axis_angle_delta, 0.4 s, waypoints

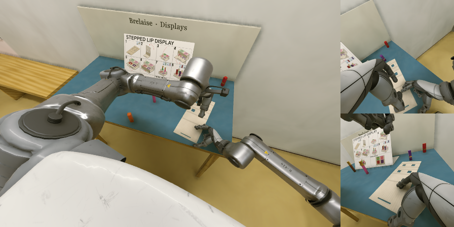R 446 57 20, -21 72 -66, 97 22 -6, 90, tips 11 6 134, 26 112 135, 14 111 134, -11 35 73. L 481 61 194, -25 -18 -95, -97 1 25, 16, tips 16 -28 122, 17 -73 124, 7 -47 80, -11 -43 72. Base. Camera 117 33 649, 52 28 -81, 48 -88 0

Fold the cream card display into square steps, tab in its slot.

right position: -0.2 0.1 -0.9; rotation: -0.37 0.92 0.12 2.8; gripper: 9.1; thumb: 0.0 0.0 0.0; index: -0.1 0.0 0.0; middle: -0.7 0.2 0.2; ring: 0.0 0.0 0.0
left position: 6.0 -0.5 -3.4; rotation: -0.05 -0.09 0.99 8.1; gripper: 1.6; thumb: 0.0 0.0 0.0; index: 0.0 0.0 0.0; middle: 0.0 0.0 0.0; ring: 0.0 0.0 0.0
base: 0.0 0.0 0.0
